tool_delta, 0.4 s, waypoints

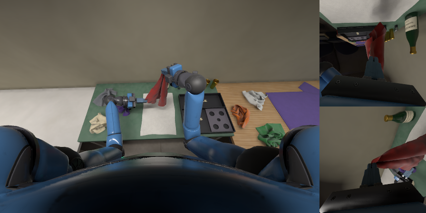R 25 394 441, -48 41 77, 22 91 -35, 2. L -104 641 416, 93 31 21, -12 -28 95, 2. Base. Head 0 60. Camera 915, 0 87 50, 100 0 0

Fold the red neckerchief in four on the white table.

R526508488499496498498 L482516475493514513498 B500500500 E500500
